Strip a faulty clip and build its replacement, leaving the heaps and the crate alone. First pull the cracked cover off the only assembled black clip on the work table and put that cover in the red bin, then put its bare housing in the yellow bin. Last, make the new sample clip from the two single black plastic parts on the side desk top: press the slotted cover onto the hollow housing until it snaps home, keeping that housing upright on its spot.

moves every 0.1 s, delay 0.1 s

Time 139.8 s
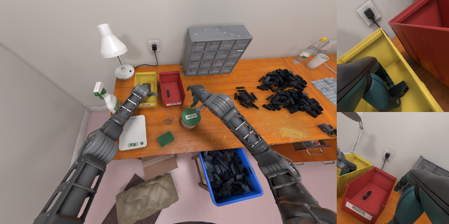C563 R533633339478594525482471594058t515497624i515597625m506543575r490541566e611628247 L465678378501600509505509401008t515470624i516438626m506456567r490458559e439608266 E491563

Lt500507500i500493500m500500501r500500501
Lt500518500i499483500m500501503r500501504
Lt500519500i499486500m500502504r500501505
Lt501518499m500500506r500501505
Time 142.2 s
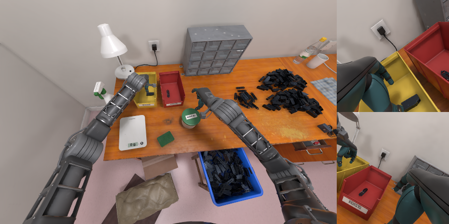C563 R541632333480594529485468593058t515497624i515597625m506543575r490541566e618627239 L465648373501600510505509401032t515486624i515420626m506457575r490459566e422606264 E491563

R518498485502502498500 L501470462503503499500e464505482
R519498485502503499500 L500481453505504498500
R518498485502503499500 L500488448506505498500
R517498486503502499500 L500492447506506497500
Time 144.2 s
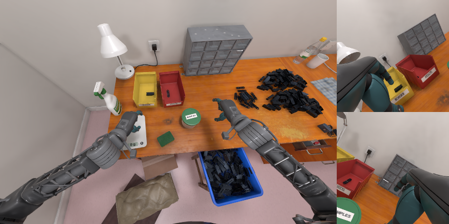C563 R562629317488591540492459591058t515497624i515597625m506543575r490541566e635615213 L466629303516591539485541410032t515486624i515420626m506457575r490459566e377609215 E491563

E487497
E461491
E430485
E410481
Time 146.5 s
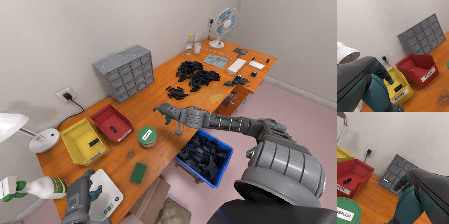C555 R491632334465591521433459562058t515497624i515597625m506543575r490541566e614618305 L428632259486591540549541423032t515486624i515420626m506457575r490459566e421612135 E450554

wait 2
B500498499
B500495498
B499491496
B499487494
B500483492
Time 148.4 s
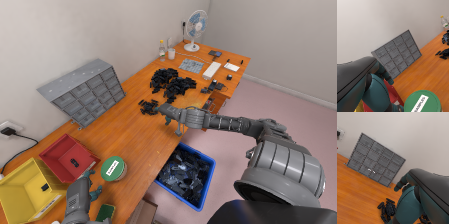C555 R491632334464591521433459562058t515497624i515597625m506543575r490541566e614618305 L428632259486591539549541423032t515486624i515420626m506457575r490459566e421612135 E450554

B506440474
B508437473
B510434472
B512433471
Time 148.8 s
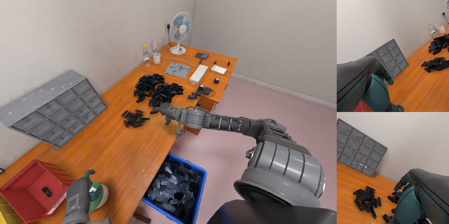C555 R491632334464591521433459562058t515497624i515597625m506543575r490541566e614617305 L428632259486591539549541423032t515486624i515420626m506457575r490459566e421612135 E450554

B513431471
B514430470
B517429469
B519428469
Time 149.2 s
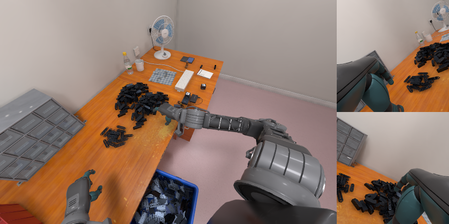C555 R491632334465591521433459562058t515497624i515597625m506543575r490541566e617617308 L428632259486591539549541423032t515486624i515420626m506457575r490459566e421612140 E450554

B521428469
B523428468
B524428468
B526429468
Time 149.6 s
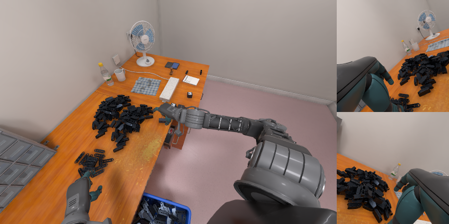C555 R491632334464591521433459562058t515497624i515597625m506543575r490541566e617618308 L428632259486591539549541423032t515486624i515420626m506457575r490459566e421612140 E450554

B528430469
B529431469
B531432469
B532434469
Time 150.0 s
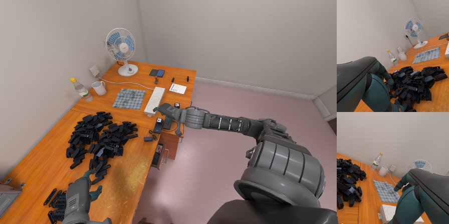C555 R491631334464591521433459562058t515497624i515597625m506543575r490541566e616618308 L428632259486591539549541423032t515486624i515420626m506457575r490459566e421612140 E450554

B532436470
B533438470
B534440471
B535443472
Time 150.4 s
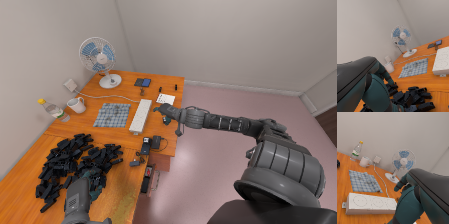C555 R491632334464591521433459562058t515497624i515597625m506543575r490541566e616618308 L428632259486591539549541423032t515486624i515420626m506457575r490459566e420612139 E450554

B535446473
B533449473
B533451474
B533455475
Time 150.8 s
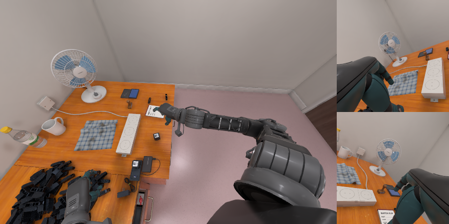C555 R491631334464591521433459562058t515497624i515597625m506543575r490541566e615618307 L428632259486591540549541423032t515486624i515420626m506457575r490459566e420612139 E450554

B532458477
B530460478
B529463480
B528467481
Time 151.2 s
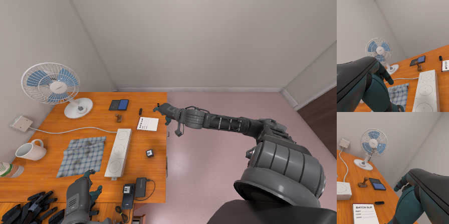C555 R491632334464591521433459562058t515497624i515597625m506543575r490541566e615618307 L428632259486591539549541423032t515486624i515420626m506457575r490459566e420612138 E450554

B526470482
B524473483
B522476485
B520479487
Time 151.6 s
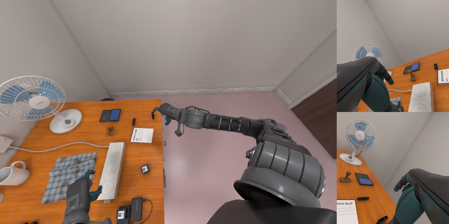C555 R491631334464591521433459562058t515497624i515597625m506543575r490541566e614618305 L428632259486591540549541423032t515486624i515420626m506457575r490459566e421612134 E450554

B518482489
B515484490
B512487492
B510490494
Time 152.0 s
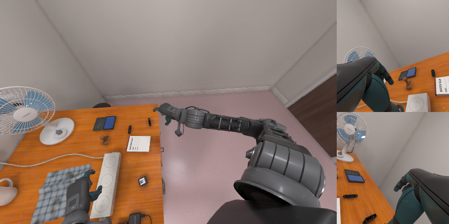C555 R491631334464591521433459562058t515497624i515597625m506543575r490541566e614618306 L428632259486591540549541423032t515486624i515420626m506457575r490459566e421612136 E450554

B507493496
B504496497
hold
hold
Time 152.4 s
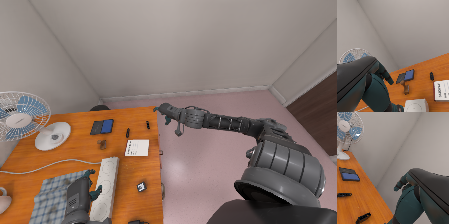C555 R491631334465591521433459562058t515497624i515597625m506543575r490541566e614618305 L428632259486591540549541423032t515486624i515420626m506457575r490459566e421612134 E450554

hold
hold
hold
R489505500500496498500t500508500i500493500
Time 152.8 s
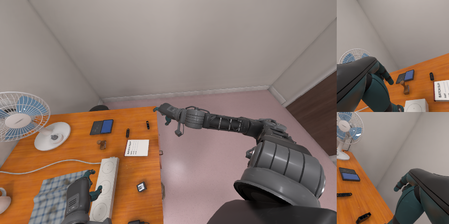C555 R491632334465591521433459562058t515497624i515597625m506543575r490541566e614618305 L428632259486591540549541423032t515486624i515420626m506457575r490459566e421612135 E450554

R477512500499492495500t500514500i500487500
R466516501499488494500t500513500i500488500
R461518501499486493500t500513500i500488500
R459520500499485492500t500501500i500496500
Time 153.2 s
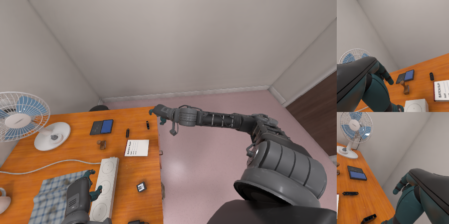C555 R481637334469594516422465553038t515510624i515584625m506543575r490541566e602617315 L428632259486591540549541423032t515486624i515420626m506457575r490459566e421612135 E450554

R457521500499484492500t500504500i500495500m500500499r500500499
R457521500499484492500i500495500m500501500r500499500
R457520499499484492500
R457520499498485492500t500504500i500497500r500500501
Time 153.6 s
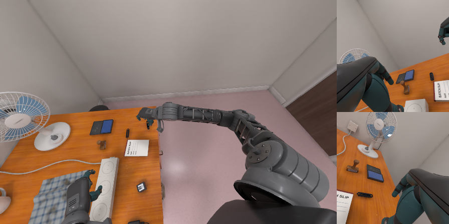C555 R463646334478597509409477533030t515515624i515576625m506544574r490540566e582622321 L428632259486591539549541423032t515486624i515420626m506457575r490459566e421612135 E450554

R457521499498485492500t500504500i500498500
R460522500499484493500i500496500m500500499r500501500
R463522500499485493500i500499500m500499500
R467525500499487493500t500504500i500496500m500500499r500500499
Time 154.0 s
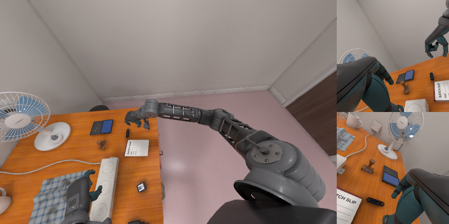C555 R445656334489599502401489511024t515519624i515573625m506544574r490541566e561623323 L428632259486591539549541423032t515486624i515420626m506457575r490459566e421612135 E450554

R470527499500489495500t500501500i500501500m500500501r500499500
R476527499500491496500
R481525500500492496500
R486520500500494497500t500499500
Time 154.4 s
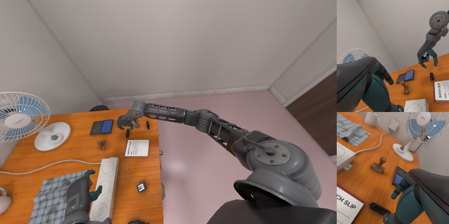C555 R434667334497600500400497495023t515520624i515573625m507544575r490540566e546623320 L428632259486591539549541423032t515486624i515420626m506457575r490459566e421612135 E450554

R490515500500496498500
R495508500500498499500
hold
hold
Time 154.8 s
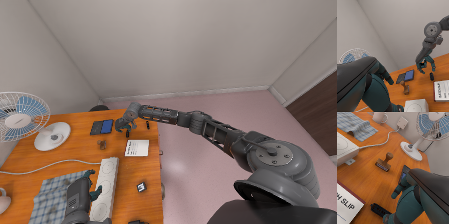C555 R430673334500600500401500490024t515520624i515573625m507544575r490540566e541623319 L428632259486591540549541423032t515486624i515420626m506457575r490459566e421612135 E450554

hold
hold
R501508501
R502516501
R503517500
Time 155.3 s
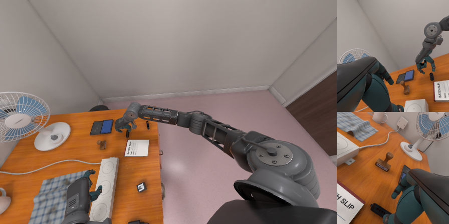C555 R430675334500600500400500490024t515520624i515573625m507544575r490540566e541624318 L428632259486591540549541423032t515486624i515420626m506457575r490459566e421612134 E450554

R502512500
R501506501
hold
R500500500
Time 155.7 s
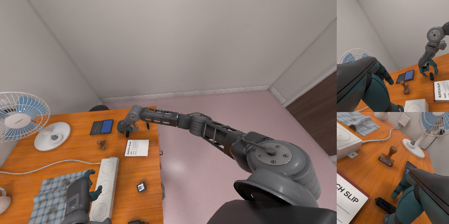C555 R431679334500600500400500490024t515520624i515573625m507544575r490540566e542624318 L428632259486591540549541423032t515486624i515420626m506457575r490459566e421612135 E450554

hold
hold
R500502500
R500505500
R500506499
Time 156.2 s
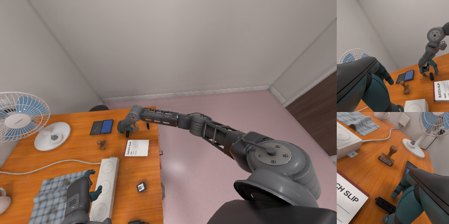C555 R431680334500600500400500490024t515520624i515573625m507544575r490540566e542625317 L428632259486591540549541423032t515486624i515420626m506457575r490459566e421612135 E450554

R500506499
R500506499
R500506500500500499500
R500500500500500500500
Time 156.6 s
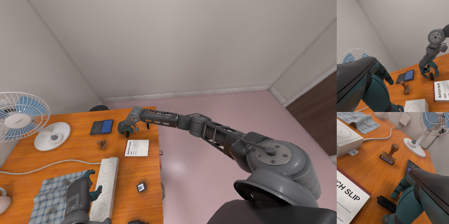C555 R431682334500600500400500490024t515519624i515573625m507544575r490540566e541625317 L428632259486591540549541423032t515486624i515420626m506457575r490459566e421612134 E450554

R501500500500500500500
Ri500501500
hold
R500500500
hold
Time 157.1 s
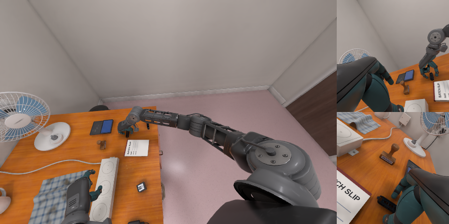C555 R431682334500600500400500490024t515519624i515574625m507544575r490540566e541625317 L428632259486591540549541423032t515486624i515420626m506457575r490459566e421612135 E450554

Rt500505500i500496500
hold
Ri500496500
Rt500504500i500496500
Ri500496500
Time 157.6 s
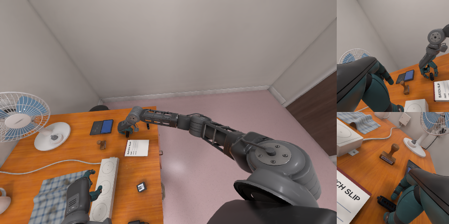C555 R431682334500600500400500490017t515525624i515569625m507544575r490540566e541625317 L428632259486591540549541423032t515486624i515420626m506457575r490459566e421612135 E450554

Rt500504500i500495500
Rt500504500i500495500
Rt500504500i500495500
Rt499504500i500495500
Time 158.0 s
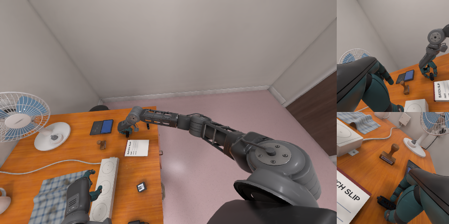C555 R431682334500600500400500490010t516529624i515564626m507544575r490540566e541625317 L428632259486591540549541423032t515486624i515420626m506457575r490459566e421612135 E450554

Rt499504500i500495500
Rt500501499i500497499m500500499
Rt501505498i501493497m500500498r500501499
Rt502510497i502490496m500500497r500500497
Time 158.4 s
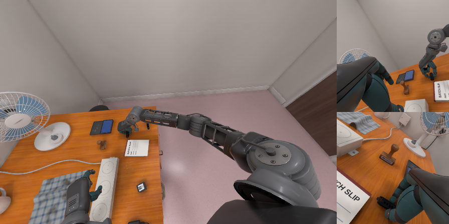C555 R431682334500600500400500490008t515530624i515561625m507544574r490540566e541625317 L428632259486591540549541423032t515486624i515420626m506457575r490459566e421612135 E450554

Ri501492497m500500497
Rm500500497r500500497
Rm500500497r500500497
Ri501492498m500500497r500500497
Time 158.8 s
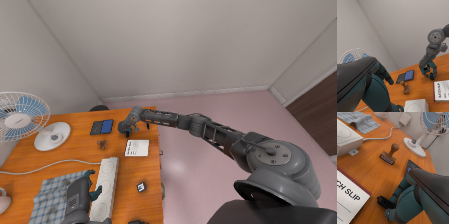C555 R431682334500600500400500490007t516531624i516561625m507544570r490540562e541625317 L428632259486591540549541423032t515486624i515420626m506457575r490459566e421612135 E450554

hold
Rm500500497r500501497
R500497500
R500489500t500509498m500500497r500501497
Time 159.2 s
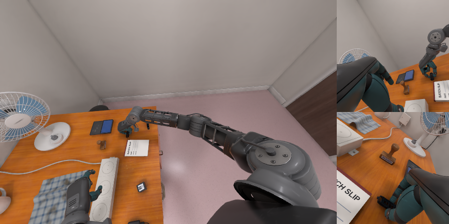C555 R431681334500600500400500490007t516531624i515561625m507544567r490541558e541625317 L428632259486591540549541423032t515486624i515420626m506457575r490459566e421612135 E450554

R502478501
R507469503m500500497r500501498
R514466507
R523469511
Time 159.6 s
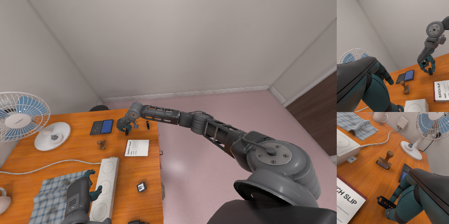C555 R434669335500600500400500490007t515531624i515562625m507544564r490542556e546622321 L428632259486591540549541423032t515486624i515420626m506457575r490459566e421612134 E450554

R530475514500499499500
R536485516500495499500
R538493517499492500500
R537498518499491500500
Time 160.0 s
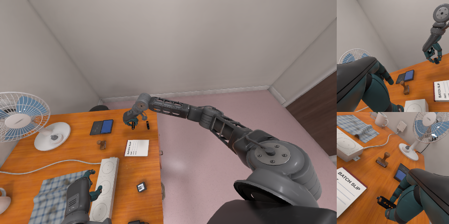C555 R447662341500600501401500486007t515531624i515562625m507544563r490542556e555620325 L428632259486591540549541423032t515486624i515420626m506457575r490459566e421612134 E450554

R534502516500492500500
R528507513500495500500
R522511510500497499500
R515512506
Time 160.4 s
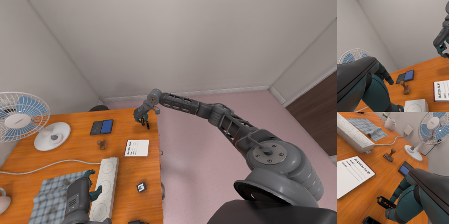C555 R461664348500600500403500476007t515531624i515562625m507544563r490542556e568618327 L428632259486591540549541423032t515486624i515420626m506457575r490459566e421612134 E450554

R508510504
R503506502
R501502501
hold
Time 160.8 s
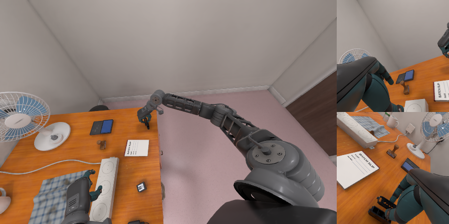C555 R464667349501600500403501475007t515531624i515562625m507544563r490542556e570618326 L428632259486591540549541423032t515486624i515420626m506457575r490459566e421612135 E450554

hold
R502505501500501500500
R503510501500502500500
R503513501
R502513501
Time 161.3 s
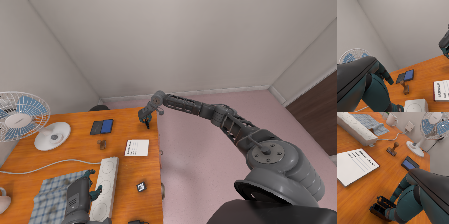C555 R465671349501600500403501477007t515531624i515562625m507544563r490542556e571619326 L428632259486591540549541423032t515486624i515420626m506457575r490459566e421612135 E450554

R501511500
R500509500
hold
hold
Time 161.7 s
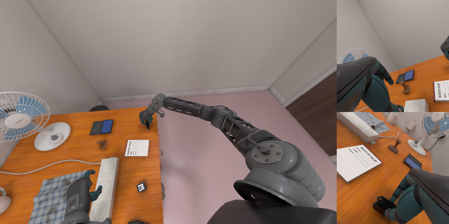C555 R465675349501600500403501477007t515531624i515562625m507544563r490542556e571620325 L428632259486591540549541423032t515486624i515420626m506457575r490459566e421612135 E450554

hold
R500500500
Rt502509497m500501499r500501500
R500503500
R499505500
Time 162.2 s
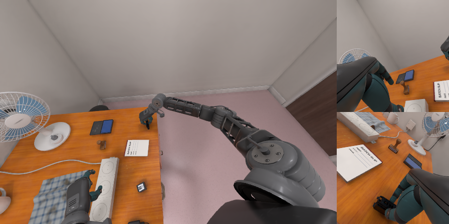C555 R465675349501600500403501477007t516531624i515562625m507545563r490543556e570620325 L428632259486591540549541423032t515486624i515420626m506457575r490459566e421612135 E450554

R499506499
R500506500
R501506500500501500500
R501499500500500500500
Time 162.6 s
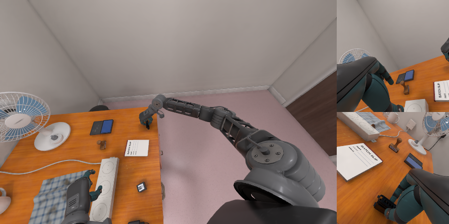C555 R465677349500600500403500478007t517531624i515562625m507545562r490543556e570621324 L428632259486591540549541423032t515486624i515420626m506457575r490459566e421612134 E450554

hold
Rt499502500m500500501
Rt499501500i500498499
hold
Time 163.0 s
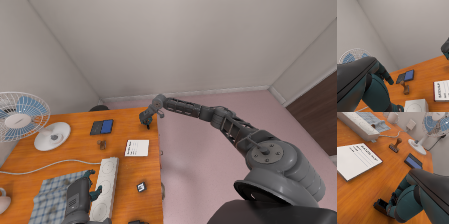C555 R465676349500600500403500477000t516539622i517553623m507545563r490543556e570621324 L428632259486591540549541423032t515486624i515420626m506457575r490459566e421612135 E450554

Rt499502500i500498500
Rt500501500i500499500r500500501
R501499500t499496501i499505501m499501503r500498504
Rt499490502i498511502m499497507r500498508
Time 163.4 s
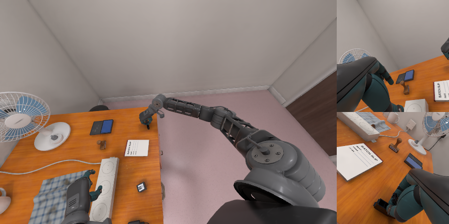C555 R465676349500600500403500477000t516539622i517553623m507545563r490543556e570621324 L428632259486591540549541423032t515486624i515420626m506457575r490459566e421612135 E450554

Rt499489502i498512502m500499506r500500507
R500500500r500499506
Rm500500502
Rm500500502
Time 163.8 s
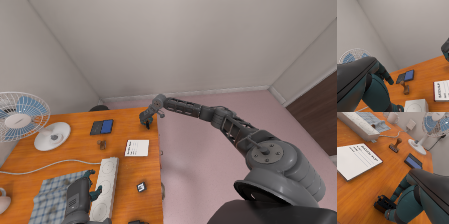C555 R465676349500600500403500477011t515528624i515565625m507544570r490541565e570621324 L428632259486591540549541423032t515486624i515420626m506457575r490459566e421612135 E450554

Rm500500502
R500501500m500500502
Rm499500502
Rm499500502
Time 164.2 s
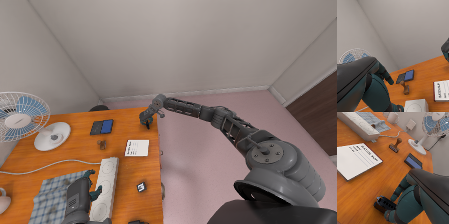C555 R465676349500600500403500477012t515528624i515566625m506543573r490540566e570621324 L428632259486591540549541423032t515486624i515420626m506457575r490459566e421612135 E450554

Rm500500502
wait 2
R501498500
R501495500
R502495501
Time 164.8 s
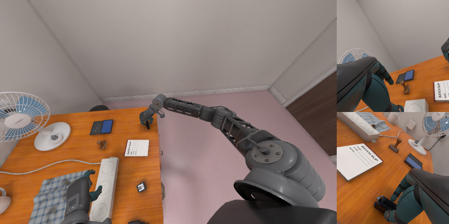C555 R465675349500600500403500477012t515528624i515566625m507543574r490540566e571621325 L428632259486591540549541423032t515486624i515420626m506457575r490459566e421612135 E450554

R502497501
R503499500
R502500500
R502500501
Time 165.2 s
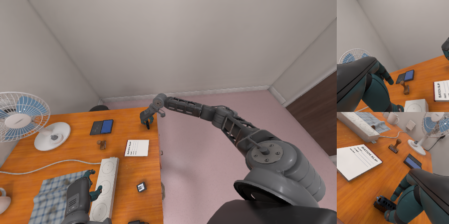C555 R466674349500600500403500477012t515528624i515566625m507543574r490540566e572620325 L428632259486591540549541423032t515486624i515420626m506457575r490459566e421612135 E450554

R502500501500501500500
hold
hold
hold
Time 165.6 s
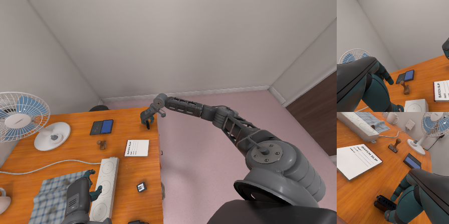C555 R467674350500600500402500478012t515528624i515566625m507543574r490540566e572620325 L428632259486591540549541423032t515486624i515420626m506457575r490459566e421612135 E450554

R499493500499500501500
R499487500498499503500
R499485500497499507500
R499487500495499511500
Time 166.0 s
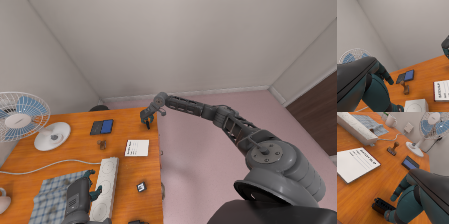C555 R466670350495600498403495477012t515528624i515566625m507543574r490540566e574620325 L428632259486591540549541423032t515486624i515420626m506457575r490459566e421612134 E450554

R500490500495498511500
R500492501496499510500
hold
R500499500499500502500
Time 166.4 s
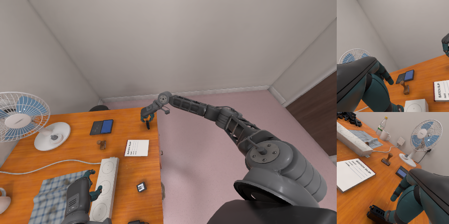C555 R466667350482598492405481477012t515528624i515566625m507543574r490540566e577621324 L428632259486591540549541423032t515486624i515420626m506457575r490459566e421612134 E450554

hold
R500500500
Ri500501500
Rt515505500i500509501m499500502r500500501
Rt539523492i498539497m498512532r500499516
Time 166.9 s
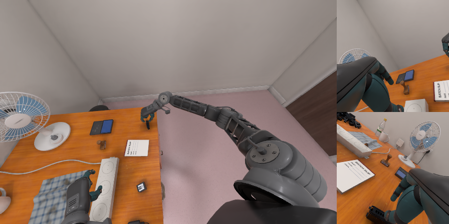C555 R466666350481598492405480477013t518528624i515569625m506543575r490540566e577621323 L428632259486591540549541423032t515486624i515420626m506457575r490459566e421612134 E450554

Rt549542477i505560485m496555551r497525547
Rt535555462i508558475m497599528r493577547
Rt502556456i509534479m499595492r493597516
Rt489536471i508515488m502554476r496578482
